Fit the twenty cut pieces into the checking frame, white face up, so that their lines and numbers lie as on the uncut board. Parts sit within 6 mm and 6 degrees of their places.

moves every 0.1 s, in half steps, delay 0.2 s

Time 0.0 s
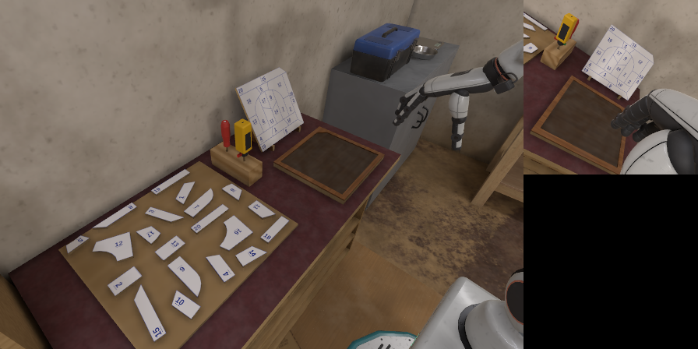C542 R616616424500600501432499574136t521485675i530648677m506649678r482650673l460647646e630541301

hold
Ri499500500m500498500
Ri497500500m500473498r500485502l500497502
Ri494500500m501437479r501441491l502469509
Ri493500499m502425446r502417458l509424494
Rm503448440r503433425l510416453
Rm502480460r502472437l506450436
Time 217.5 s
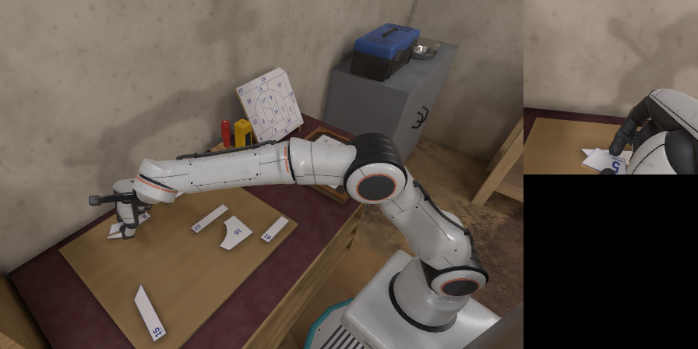C542 R410664378467593483454500589009t525546655i525589657m509564589r486561580l469559572e552587351

R581496542500538496500
R581498542502540496500
R581500540502540496500
R581500542500540498500
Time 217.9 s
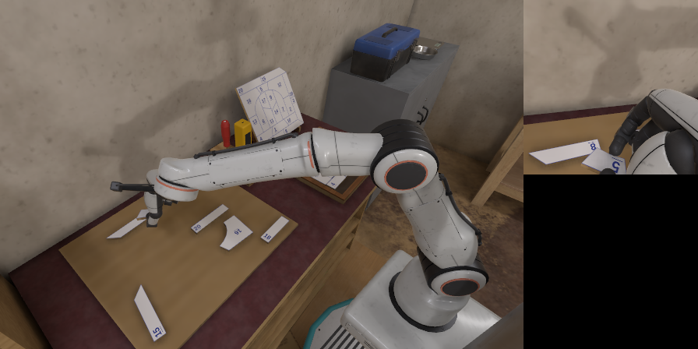C542 R427662388464593492481501598009t525546655i525589657m509564589r486561580l469559572e561580350

R581502542500538498500
R581502540500538496500
R581502538500540496500
R581502538500540498500
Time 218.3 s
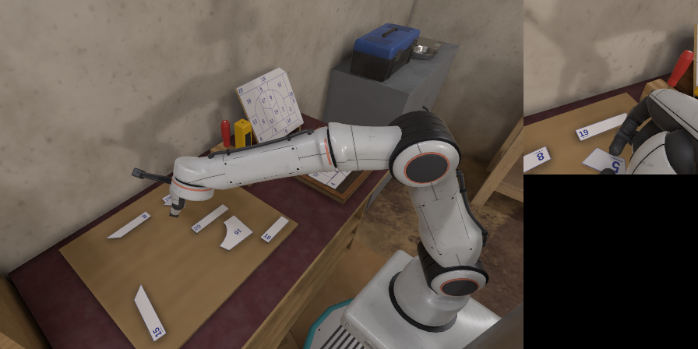C542 R443662398463593503509501600009t525546655i525589657m509564589r486561580l469559572e568576350

R581500538500540498500
R583498538500540498500
R582496536500540498500
R582494534500538496500
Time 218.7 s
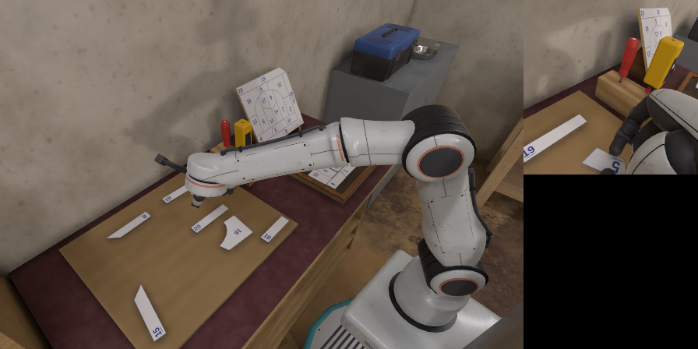C542 R461663407465593513537501593009t525546655i525589657m509564589r486561580l469559572e572574350

R582492534500538496500
R584490536500540498500
R579490538500540498500
R577488542500540498500
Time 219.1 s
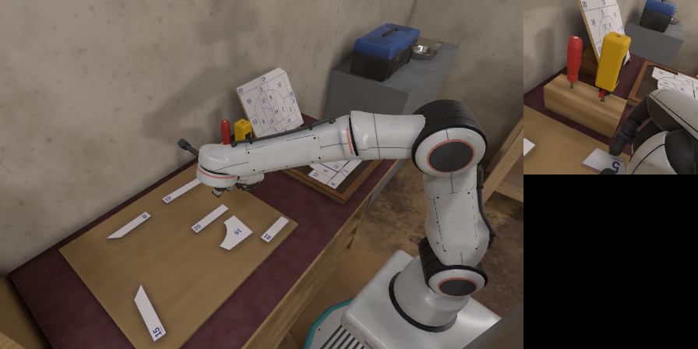C542 R478661415470593522562501579009t525546655i525589657m509564589r486561580l469559572e577572351

R575490546500540498500
R574490552500540498500
R568492555500540498500
R566492557500540498500
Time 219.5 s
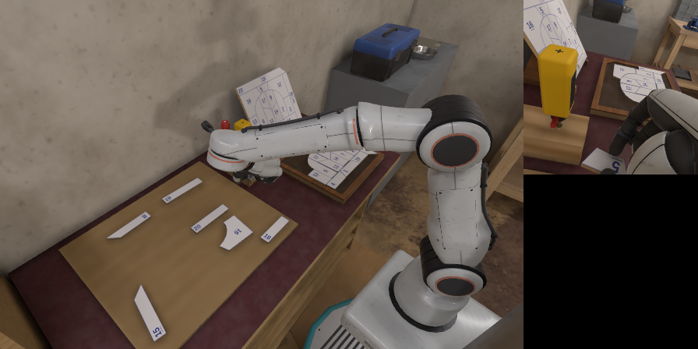C542 R494659425477593529582502558009t525546655i525589657m509564589r486561580l469559572e579571354

R564494561500540498500
R562496563500540498500
R562498565500540498500
R560500564502538498500
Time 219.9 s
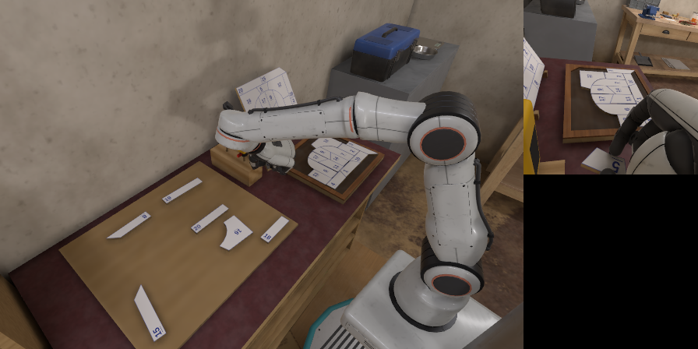C542 R509657437487593534595502532009t525546655i525589657m509564589r486561580l469559572e578572359

R560502564502538498500
R558504564500538500500
R557506566500538500500
R557510568502538498500
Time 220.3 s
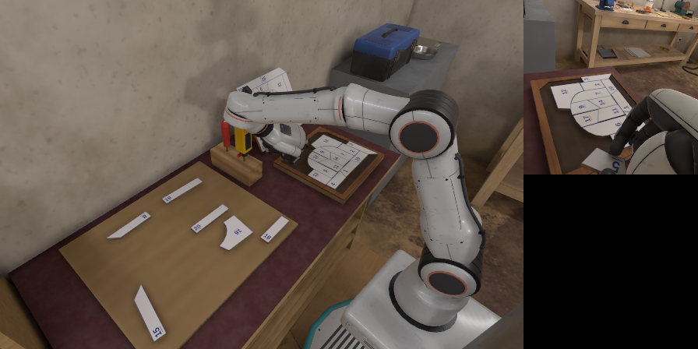C542 R522657452498593536600501503009t525546655i525589657m509564589r486561580l469559572e575576367

R553514566502538498500
R553518566502538500500
R554528564502538500500
R550536562502536500500
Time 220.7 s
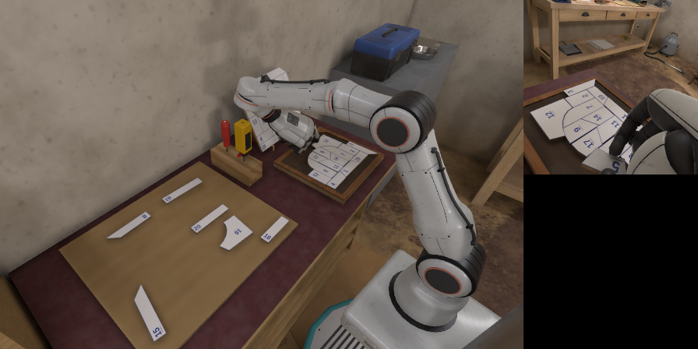C542 R534659466508593535597501474009t525546655i525589657m509564589r486561580l469559572e571582380

R542548555502536500500
R535558545502536500500
R524558530502528500500
R511546515502516500500
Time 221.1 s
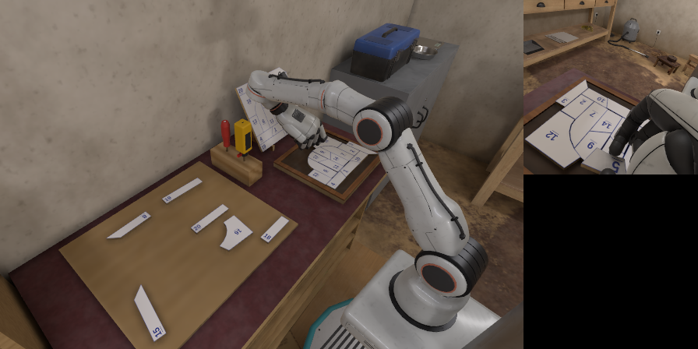C542 R545667480518593532585502448009t525546655i525589657m509564589r486561580l469559572e569593394

R504524504
R502508500500500500500
hold
hold
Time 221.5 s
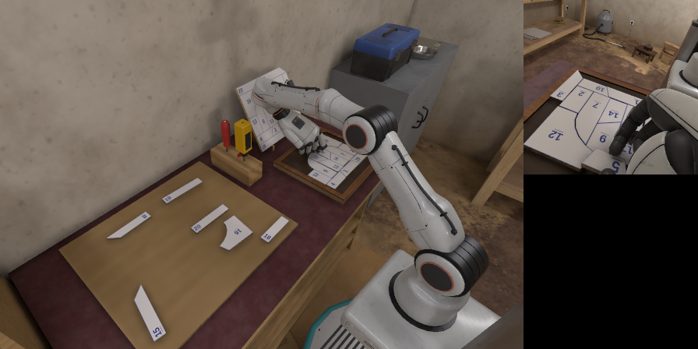C542 R549678484523593529577502436009t525546655i525589657m509564589r486561580l469559572e567602402

hold
hold
R500498498
R498498496
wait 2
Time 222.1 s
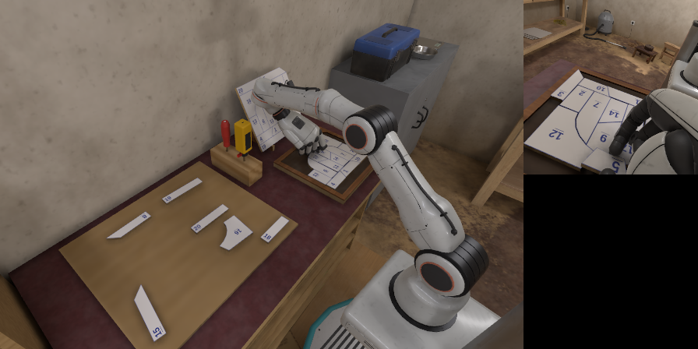C542 R548678484522593529577502436009t525546655i525589657m509564589r486561580l469559572e567602402

hold
R500502500500502500500
R498504502
R500506502500502502500
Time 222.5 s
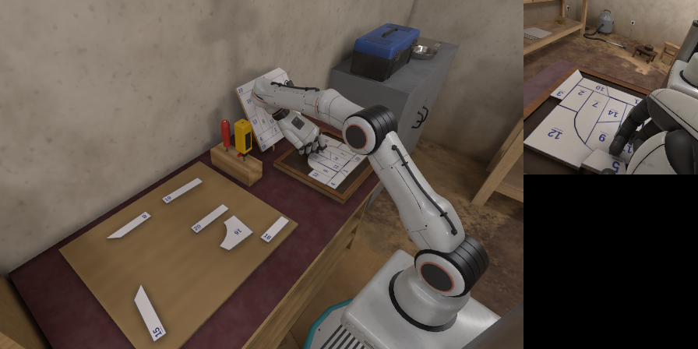C542 R548678484522593529577502436009t525546655i525589657m509564589r486561580l469559572e567602402

R502504500
R502504500500500500500
R500506498498500498500
R502504498494500496500
